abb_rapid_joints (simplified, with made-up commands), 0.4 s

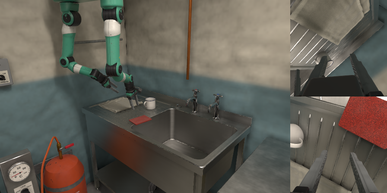R joints -21 -14 85 -6 -54 -69, 232 -134 981, 31 2 -95, -95 -5 -31, 50. L joints -69 -23 99 129 61 42, 231 57 1086, 76 -8 -65, 50 71 50, 50. Torso joints 628. Base. Camera -883 -1112 1552, 74 59 -32, 61 -79 -3
T_ROB_R: MoveAbsJ [-21.0,-14.2,84.9,-6.3,-53.7,-69.3], v10, fine, tool0;
T_ROB_R: g_MoveTo 49.5;
T_ROB_L: MoveAbsJ [-69.1,-23.1,99.2,128.6,60.8,42.4], v10, fine, tool0;
T_ROB_L: g_MoveTo 50.0;
Set_torso [627.7];
Set_base [0.0,0.0,0.0];

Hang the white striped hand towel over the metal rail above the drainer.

T_ROB_R: MoveAbsJ [-23.9,-8.3,84.9,-6.7,-53.5,-87.5], v200, fine, tool0;
T_ROB_L: MoveAbsJ [-68.7,-19.0,101.4,136.8,70.2,44.4], v100, fine, tool0;
Set_base [-0.1,0.2,0.0];
